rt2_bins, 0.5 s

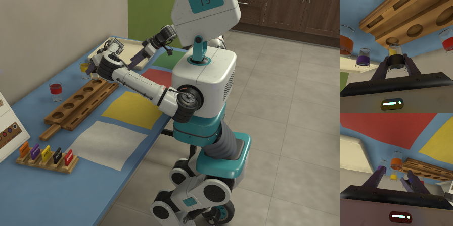R 478 -199 114, 69 15 -71, -20 98 0, 84. L 634 -87 94, 65 -27 -71, 38 92 0, 53. Base. Camera -295 1360 961, 28 -79 -55, -93 -36 4

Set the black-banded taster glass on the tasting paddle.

0 128 128 128 128 128 128 88 128 124 120 128 128 128 169 128 128 128
